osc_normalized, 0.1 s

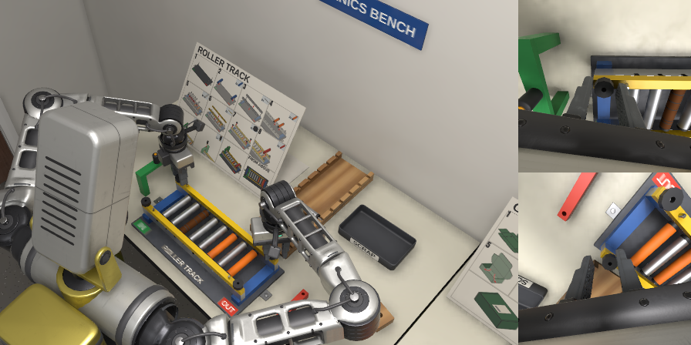R 397 -182 122, 0 0 -100, -67 74 0, 31. L 473 179 93, 0 0 -100, -38 -92 0, 32. Base. Camera -204 -545 1208, 55 37 -75, 57 -82 0

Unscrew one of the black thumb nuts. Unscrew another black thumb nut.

[0.020, 0.023, -0.005, -0.003, 0.004, -0.232, 0.44, 0.000, 0.000, 0.000, 0.000, 0.000, 0.000, 0.41, 0.000, 0.000, 0.000]
